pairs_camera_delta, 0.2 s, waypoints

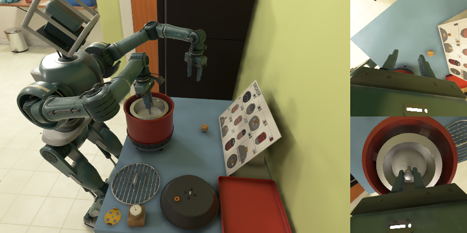R -118 -56 987, 12 80 59, -24 60 -76, 23. L 100 -213 1158, -3 78 63, 69 47 -55, 54. Base. Camera 803, 2 -78 -62

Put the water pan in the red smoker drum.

R: position x=-1 y=+16 z=+12 rotation rx=-0.6 ry=+0.0 rz=-0.1 grip=-22 | base forward=+0 left=+0 turn_left=+0.0
